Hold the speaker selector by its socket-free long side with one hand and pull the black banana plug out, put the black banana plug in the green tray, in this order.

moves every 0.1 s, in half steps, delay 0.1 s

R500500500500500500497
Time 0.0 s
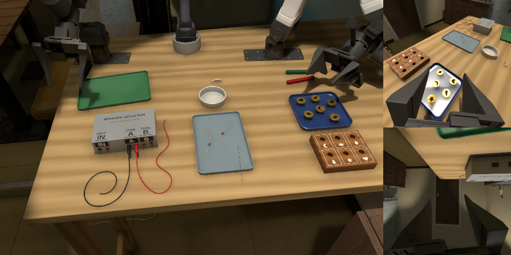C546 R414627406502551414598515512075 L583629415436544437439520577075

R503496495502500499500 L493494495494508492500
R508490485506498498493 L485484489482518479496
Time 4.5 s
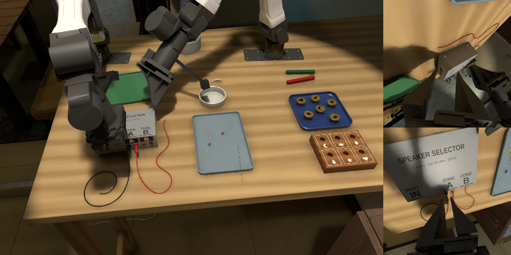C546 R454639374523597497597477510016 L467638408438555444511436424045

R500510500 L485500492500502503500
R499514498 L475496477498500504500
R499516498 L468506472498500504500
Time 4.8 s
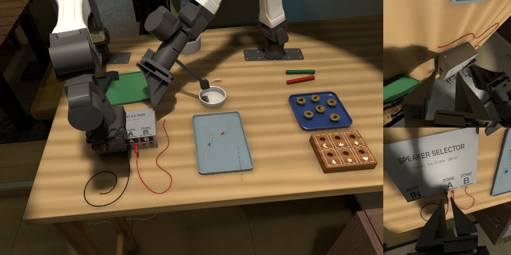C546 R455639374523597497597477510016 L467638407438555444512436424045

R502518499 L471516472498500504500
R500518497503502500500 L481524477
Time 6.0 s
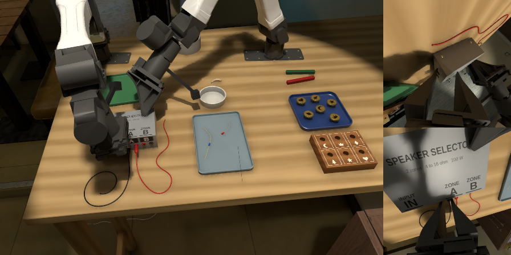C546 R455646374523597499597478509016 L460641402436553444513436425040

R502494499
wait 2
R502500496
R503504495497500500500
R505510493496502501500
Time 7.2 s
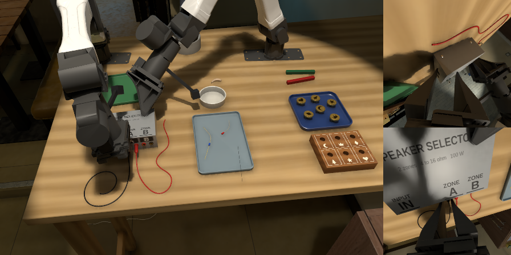C546 R456648372522597497597478509016 L460641402436553444512436425040

R502504499
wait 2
R504510502
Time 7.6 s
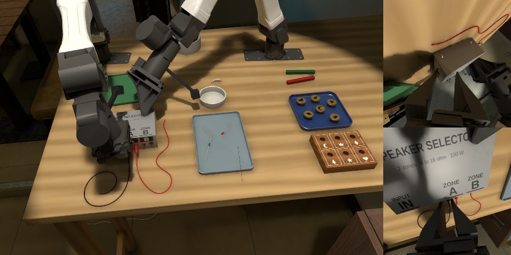C546 R456648372522597496597478509016 L460641402436553444512436425040

R507514502
hold
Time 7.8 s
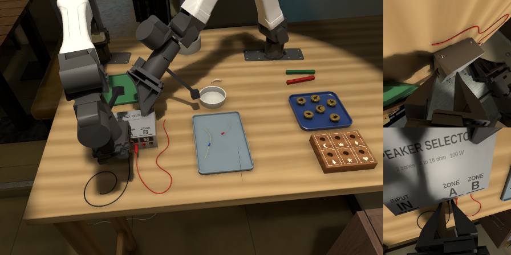C546 R456649372522597496597478509016 L460641402436553444512436425040

R502504499498500501496
hold
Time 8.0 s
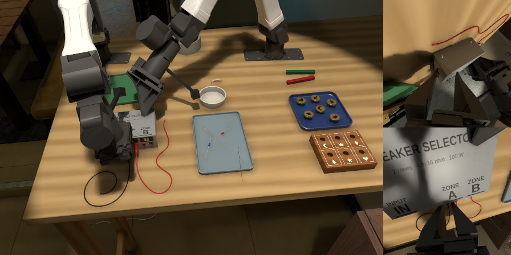C546 R456650373522597497597478509016 L460641402436553444512436425040

R500500500500502500497
hold
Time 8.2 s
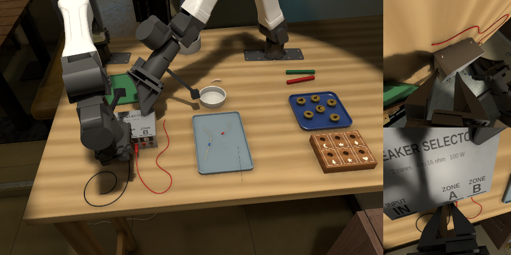C546 R456650372522598497597478509009 L460641402436553444512436425040

R504496502498500501497
R503496500
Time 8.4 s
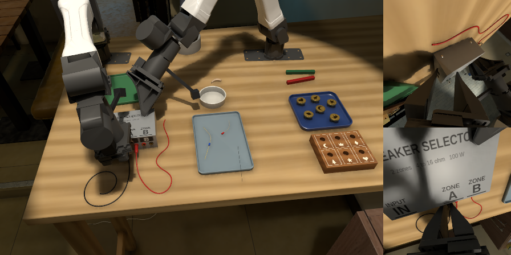C546 R456650372522598497597478509008 L460641402436553444512436425040

R500496494497500500500 L570636546532500460500
R506490469487502497500 L597670565543500446500
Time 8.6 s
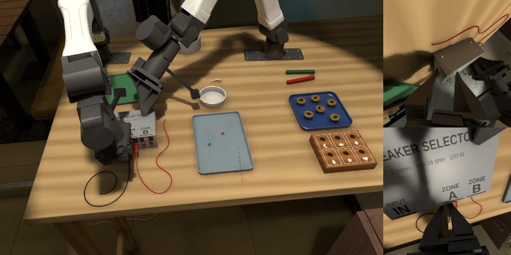C546 R456651372522598496597479509008 L460641402436553444512436425040

R514484439475500495500 L630712592559502430500
R515474409462502492500 L659742620571504417500
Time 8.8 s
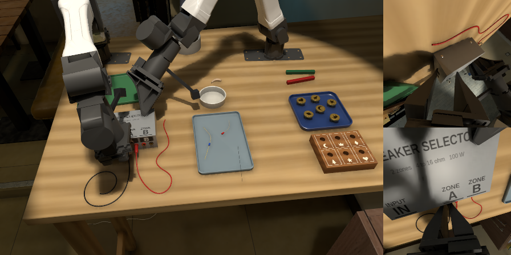C546 R456651372521598497597479509008 L460642403436553445512436424040

R515466381448502491500 L683766646582506405500
R515458359436504489500 L695776660588506400500
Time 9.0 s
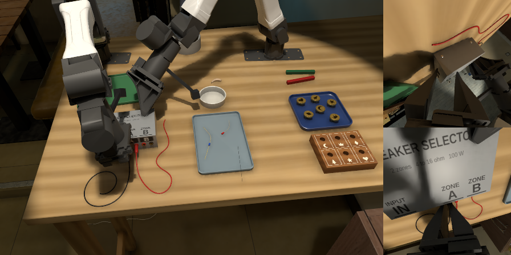C546 R456651372521598498597479508008 L460643404436554446511437423041

R518452338424504488500 L700778666590506398500
R516450327420504486500 L704778665590506396500
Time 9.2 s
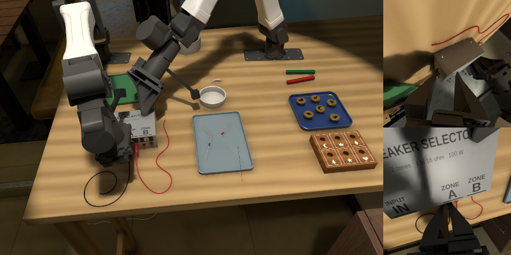C546 R456651371521598497597479508008 L460643405435555447510437423041

R515446325420504486500 L706778664
R506456386447504493500 L706776664590502398500
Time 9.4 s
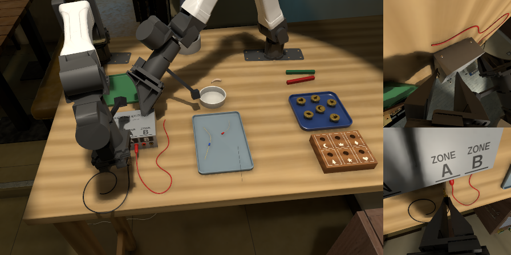C546 R458647357525594476597477512008 L460644405436556448508437423041

R503480445475502498500
R500494479
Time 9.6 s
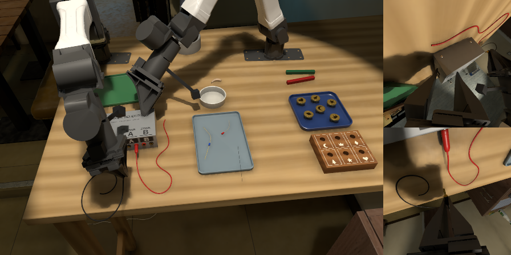C546 R458643348527589463596477514008 L460643405435555448508437423041

R499492490 L702774659589502401500
R500490506501500502500 L677748636577500412500
